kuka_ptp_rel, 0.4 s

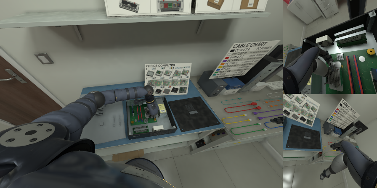R joints 83 101 -73 129 -101 64 -149, 411 -409 374, 0 0 -100, 100 0 0, 96, tips 15 -12 123, 21 106 124, 4 106 125, -13 107 122, -28 104 102. L joints 51 27 -73 79 81 -76 -80, 478 101 62, 13 19 -97, 55 80 23, 10, tips 16 -35 123, 23 -60 124, 6 -59 124, -10 -40 63, -21 -39 57. Torso joints 819. Base. Camera 124 29 727, 60 24 -76, 37 -93 0

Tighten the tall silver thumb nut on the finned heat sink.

R: PTP_REL {A1 0.01, A2 -0.05, A3 0.02, A4 0.04, A5 -0.05, A6 0.06, A7 0.09}
L: PTP_REL {A1 5.71, A2 -6.84, A3 -8.15, A4 -6.05, A5 -0.54, A6 -14.89, A7 -44.50}
L: GRIP(0.0)
L: SET_thumb({thumb_x -0.3, thumb_y 0.7, thumb_z 1.2})
L: SET_index({index_x 0.7, index_y -1.0, index_z 0.7})
L: SET_middle({middle_x 0.0, middle_y -1.2, middle_z 1.2})
L: SET_ring({ring_x 0.1, ring_y 0.0, ring_z -4.3})
L: SET_little({little_x 0.1, little_y -0.5, little_z -2.8})
